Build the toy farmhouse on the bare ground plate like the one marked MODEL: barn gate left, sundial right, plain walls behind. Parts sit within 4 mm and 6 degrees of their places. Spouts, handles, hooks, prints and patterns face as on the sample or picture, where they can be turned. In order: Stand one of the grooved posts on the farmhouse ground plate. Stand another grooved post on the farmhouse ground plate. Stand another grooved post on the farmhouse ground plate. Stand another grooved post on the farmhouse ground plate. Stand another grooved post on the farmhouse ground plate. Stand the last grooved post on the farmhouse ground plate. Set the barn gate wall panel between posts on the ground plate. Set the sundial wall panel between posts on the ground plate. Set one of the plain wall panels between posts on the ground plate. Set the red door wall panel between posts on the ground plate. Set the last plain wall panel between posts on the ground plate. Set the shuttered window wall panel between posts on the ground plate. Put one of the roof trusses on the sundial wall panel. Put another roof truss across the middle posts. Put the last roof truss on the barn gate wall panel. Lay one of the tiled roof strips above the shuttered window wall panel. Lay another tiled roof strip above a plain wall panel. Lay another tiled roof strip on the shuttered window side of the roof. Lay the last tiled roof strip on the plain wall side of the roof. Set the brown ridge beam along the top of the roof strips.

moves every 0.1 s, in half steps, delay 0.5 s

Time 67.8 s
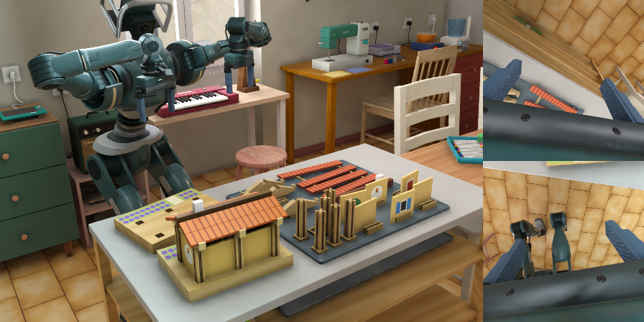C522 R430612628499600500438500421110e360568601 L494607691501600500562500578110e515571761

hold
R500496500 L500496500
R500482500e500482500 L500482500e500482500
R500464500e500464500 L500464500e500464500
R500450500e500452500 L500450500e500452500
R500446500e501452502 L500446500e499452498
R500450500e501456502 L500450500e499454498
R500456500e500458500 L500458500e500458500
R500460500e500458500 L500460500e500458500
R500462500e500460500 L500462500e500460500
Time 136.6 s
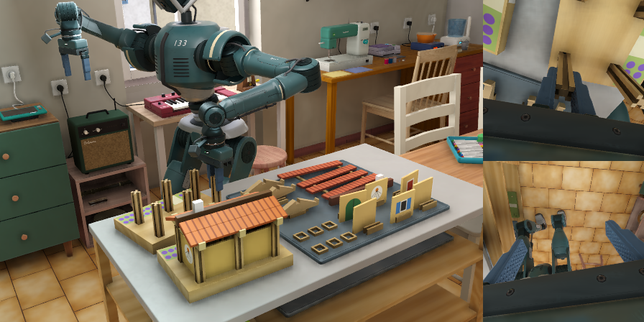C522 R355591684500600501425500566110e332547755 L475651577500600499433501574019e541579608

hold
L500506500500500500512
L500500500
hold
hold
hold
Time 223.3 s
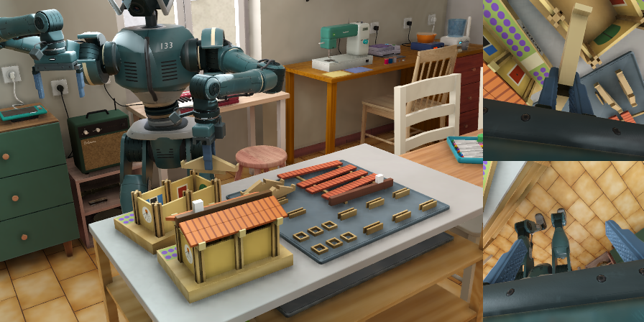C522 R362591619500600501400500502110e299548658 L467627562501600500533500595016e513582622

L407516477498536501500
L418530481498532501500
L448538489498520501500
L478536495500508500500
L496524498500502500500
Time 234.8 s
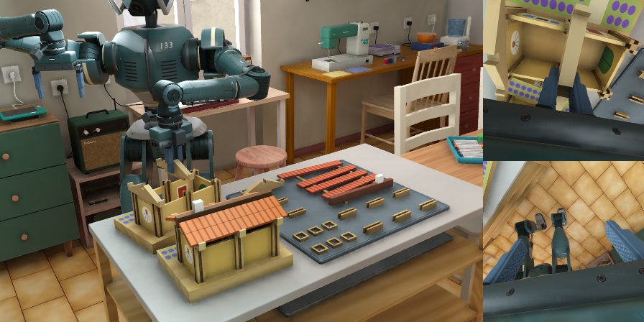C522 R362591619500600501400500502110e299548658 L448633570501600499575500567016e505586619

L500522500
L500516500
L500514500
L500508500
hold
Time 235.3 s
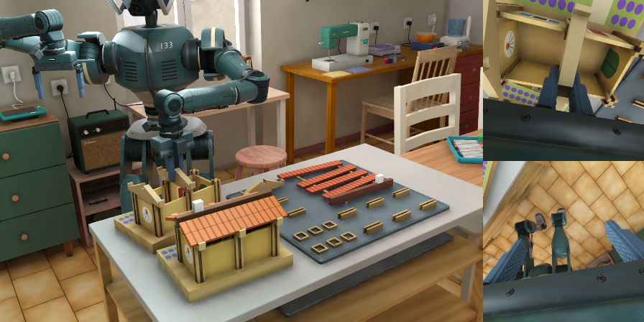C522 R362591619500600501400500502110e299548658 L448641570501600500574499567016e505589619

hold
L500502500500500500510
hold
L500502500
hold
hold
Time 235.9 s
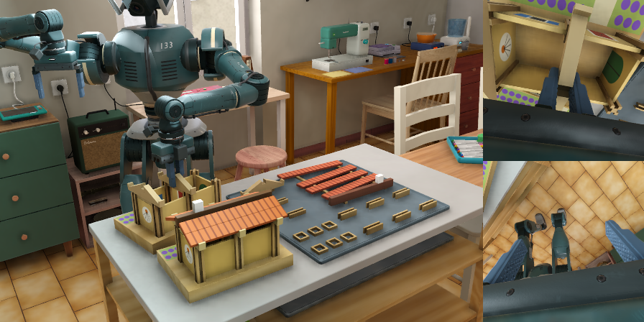C522 R362591619500600501400500502110e299548658 L448643570501600499574500567016e505590619

hold
L500484500500500500504
L500464500
L500434500
L503412503500498500500
L512400508500492500500
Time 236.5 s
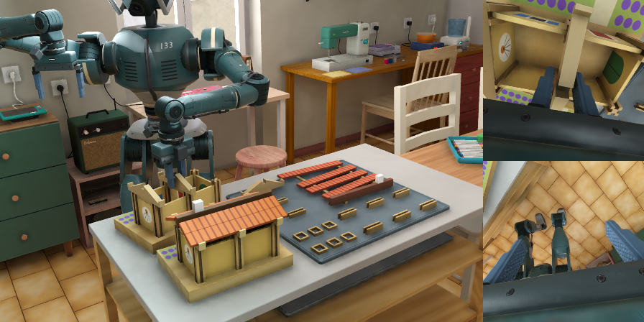C522 R362591619500600501400500502110e299548658 L448643570501600499574500567026e505591619

L521400516500484500500
L538420526500476500500e537450513
Re502500499 L548446535502468499500e552456524
L558474540503464500500
L556496541501462502500
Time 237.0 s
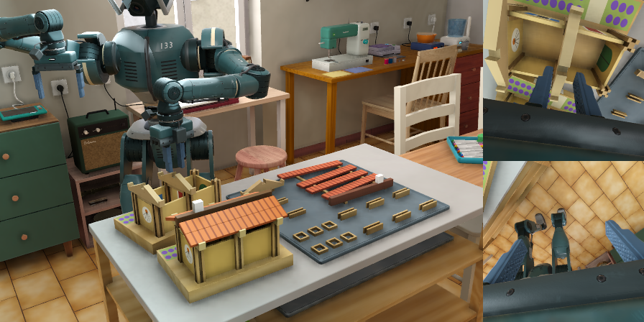C522 R362591619500600501400500502110e299548658 L450623571501600499571500570030e506583619

L558512540500462500500
L556522541500464500500
L556530541500464500500
L558534540502462499500
L558538540503462500500
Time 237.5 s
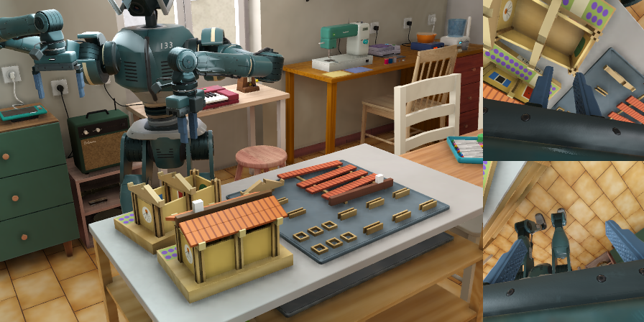C522 R362591619500600501400500502110e299548658 L463613580500600499547501588030e519575625

L556540541501464502500
L556542541500464500500
L558542540500462500500
L558542540500462500500
L558544540500464500500
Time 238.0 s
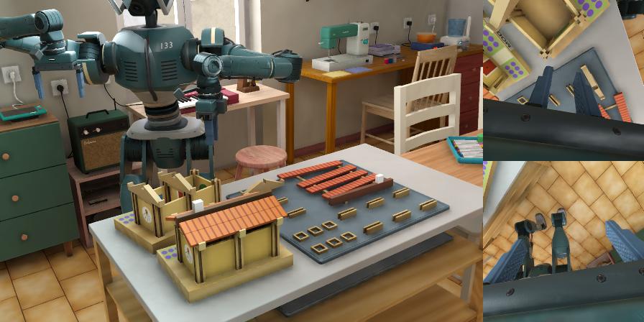C522 R362591619500600501400500502110e299548658 L477621590501600500518500598030e534579637

L558548540500464500500
L556552541500462500500
L556558541500462500500
L554564538502464499500
L547570533500470500500
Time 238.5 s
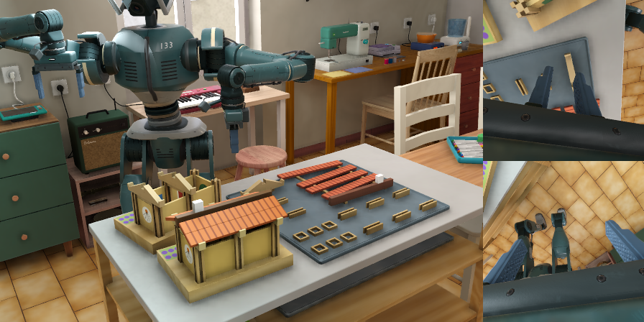C522 R362591619500600501400500502110e299548658 L492632600501600499484501599030e545582654

L539572527500476500500
L526560518500484500500
L512542508500492500500
L503522503
hold
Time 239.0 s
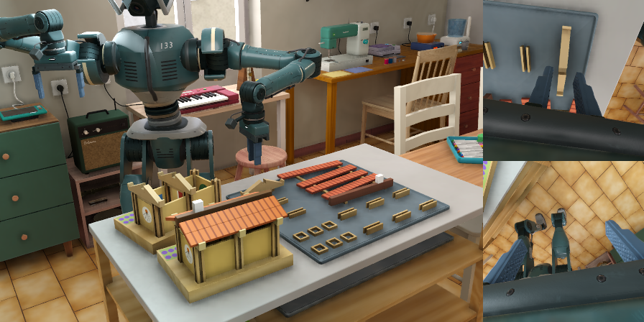C522 R362591619500600501400500502110e299548658 L507650611501600499452501588030e552582670

hold
hold
L502512499
L502528499499500498500
L500542500
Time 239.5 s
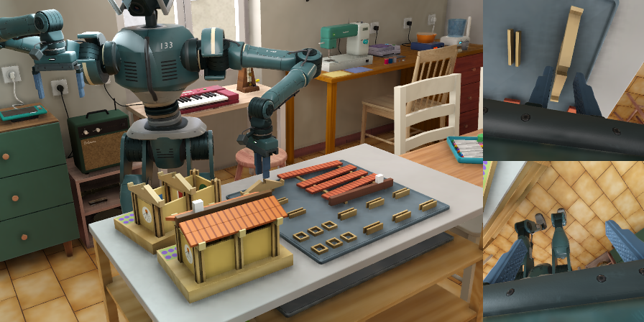C522 R362591619500600501400500502110e299548658 L510658613501600499447501585030e552583672

L500546500
L500544500
L500534500
L500518500
L498506501
hold
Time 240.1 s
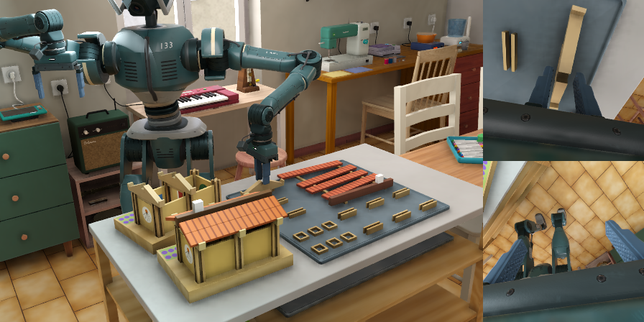C522 R362591619500600501400500502110e299548658 L510667612501600499447502585030e551586670

hold
L500500500500500500471
hold
hold
hold
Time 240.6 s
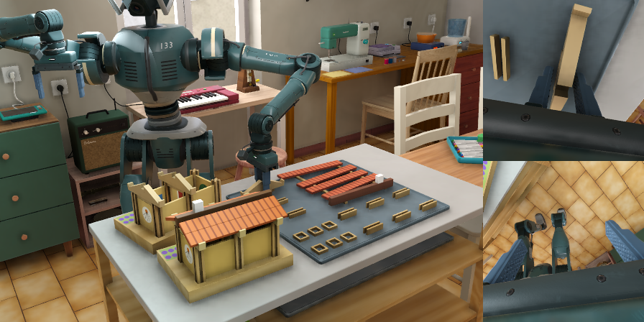C522 R362591619500600501400500502110e299548658 L510670612501600499447502585030e551587669

L500500500
hold
hold
hold
L500482500
L499460498500502500500
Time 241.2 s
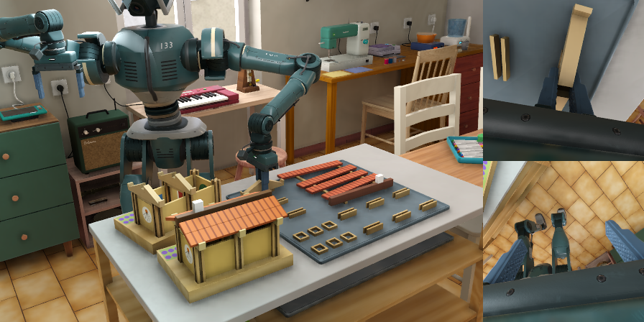C522 R362591619500600501400500502110e299548658 L510670612501600499447502585016e551587669

L493430495500506500500
L487410490500512500500
L476412484500524500500
L465428477502534499500
L459446474502540499500
L457456474501540502500
L457464474501540502500
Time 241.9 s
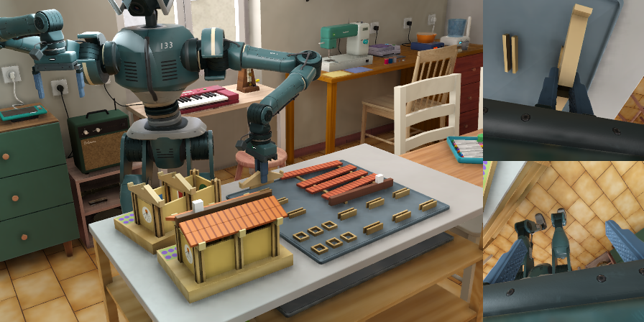C522 R362591619500600501400500502110e299548658 L508655611501600498453502588016e552584671

L458468473500540500500e481496453
L458472473500540500500
L457472474500540500500
L458476475500540500500
L458476473500540500500
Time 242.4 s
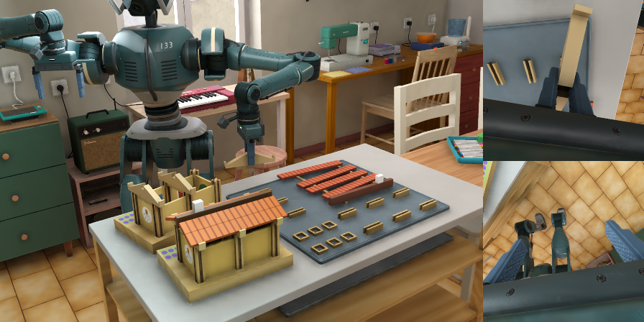C522 R362591619500600501400500502110e299548658 L498642605501600499483501599016e549585661

L458476473500538500500
L457476474500538500500
L458480475500540500500
L457480474500540500500
L459482474500540500500
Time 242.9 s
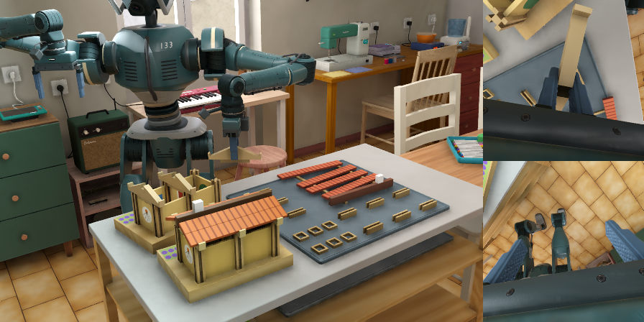C522 R362591619500600501400500502110e299548658 L487635599501600499520500598016e542584649

L458486473500540500500
L457492474500540500500
L459500477500536500500
L472516482500526500500
L485526489498516501500
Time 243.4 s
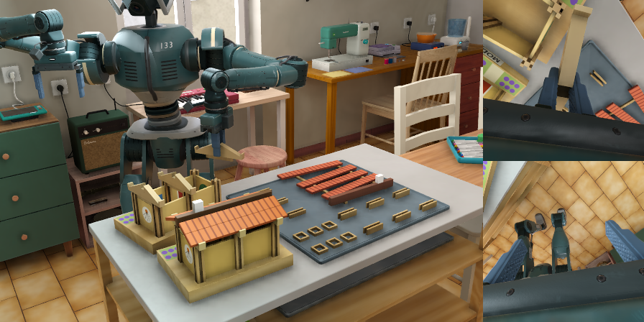C522 R362591619500600501400500502110e299548658 L474629591501600499556500583016e534584638

L495520497
hold
hold
hold
hold
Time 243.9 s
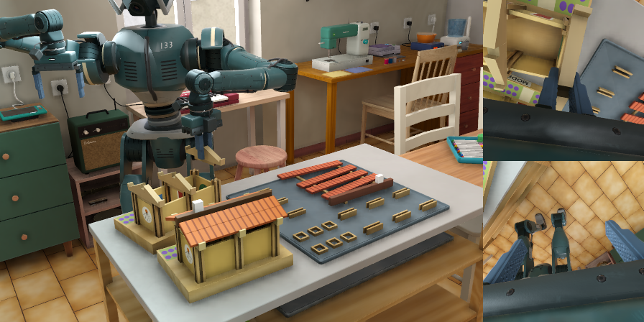C522 R362591619500600501400500502110e299548658 L467632587501600500574500567016e527585632

L500512500502500499500
L500526500
L500536500
L500534500
L498528501
L498522501
L500518500
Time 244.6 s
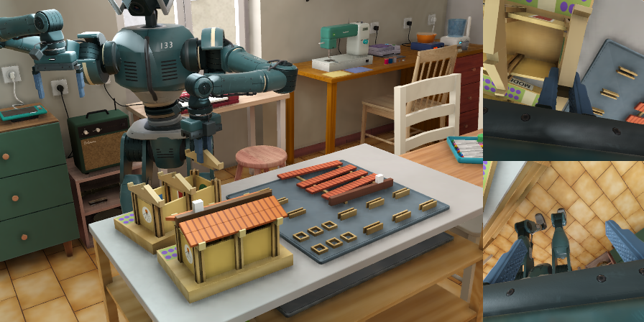C522 R362591619500600501400500502110e299548658 L467635586501600500575499566016e527586631

L500514500
hold
hold
hold
L501504502500500500510
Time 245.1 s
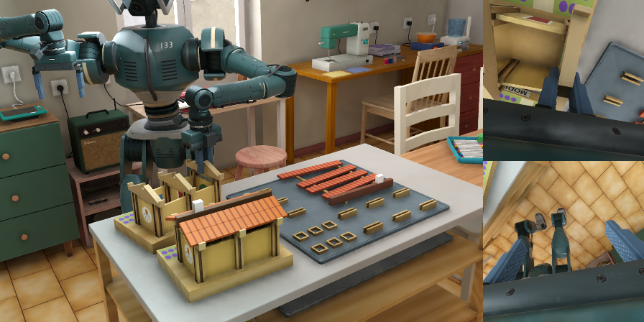C522 R362591619500600501400500502110e299548658 L467642586501600500575499566016e527589632

hold
hold
hold
hold
hold
L499482498500500500520
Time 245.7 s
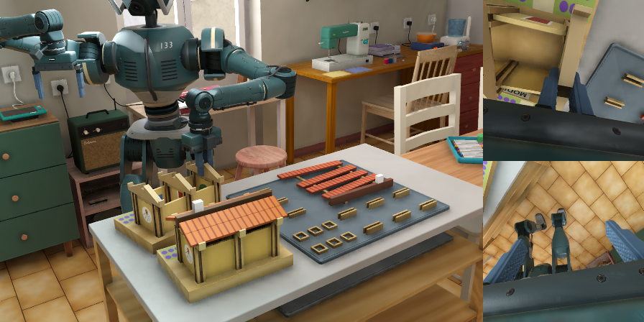C522 R362591619500600501400500502110e299548658 L467643587501600500575500566026e527590632

L499462498
L503434500500498500500
L511412501500494500500e507458499
L538412507500486500500e523454515
L563426515500476500500e540468534
L584456521500468500500e553484552
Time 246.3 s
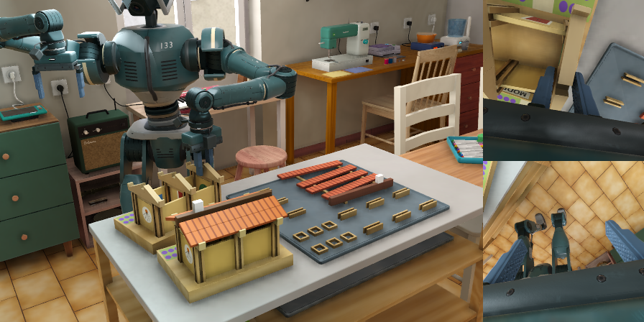C522 R362591619500600501400500502110e299548658 L467640586501600500575500566034e527588632

L595484524500464500500e557490564
L599506523502462499500
L599518523502460499500
L597526525500462500500
L597532525500462500500
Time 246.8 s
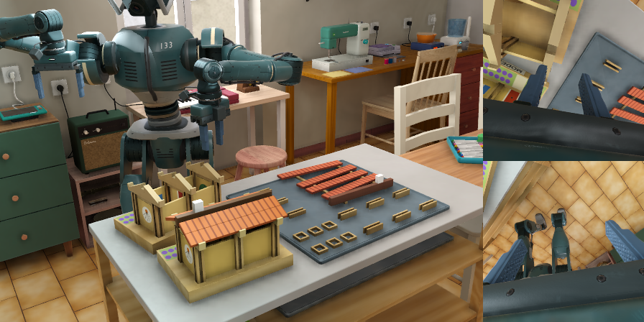C522 R362591619500600501400500502110e299548658 L481620590501600499561500580046e534580638

L599536523500462500500
L599540523500462500500
L599542523500462500500
L600544525499462498500
L597544525499462498500
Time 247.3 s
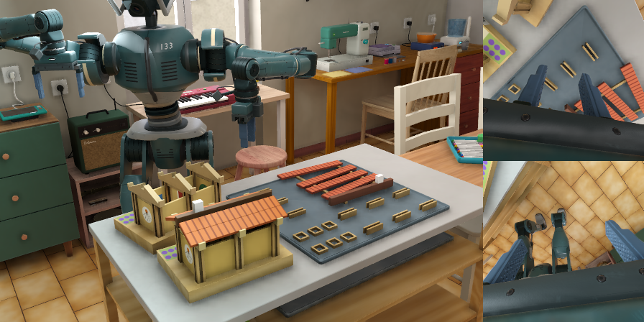C522 R362591619500600501400500502110e299548658 L504625596501600500533500595046e547580657

L597544525500462500500
L599544523500462500500
L600544525499462498500
L600544525499462498500
L597544525500462500500
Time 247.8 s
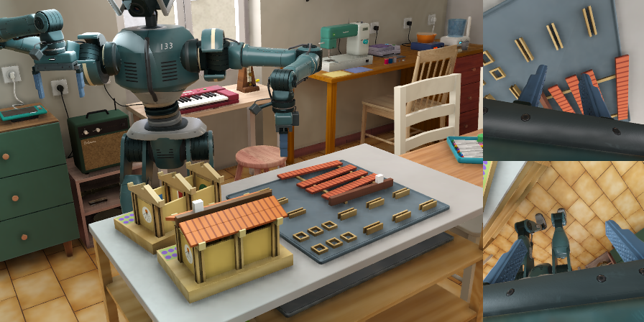C522 R362591619500600501400500502110e299548658 L530637602501600499498501600046e553580674

L595546522500464500500
L592548521499466498500
L584554521499468498500
L571556518499472498500
L546550511499482498500
